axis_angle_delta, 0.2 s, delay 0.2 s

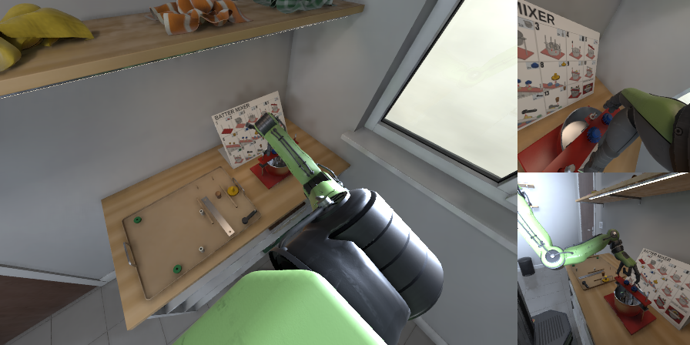R 506 -497 193, -1 -3 -100, 28 -96 2, 96, tips 15 -12 123, 24 106 124, 6 106 126, -10 40 66. Base. Head -41 53. Camera 106 -49 766, 46 -40 -80, -65 -76 0

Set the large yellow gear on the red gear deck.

position: 0.7 2.2 2.2; rotation: -0.21 0.01 0.98 7.4; gripper: 7.4; thumb: 0.0 1.6 0.1; index: 0.0 -1.7 0.1; middle: 0.0 -1.4 0.0; ring: 0.0 0.0 -0.1
base: 0.0 0.0 0.0
head: 0.1 0.0
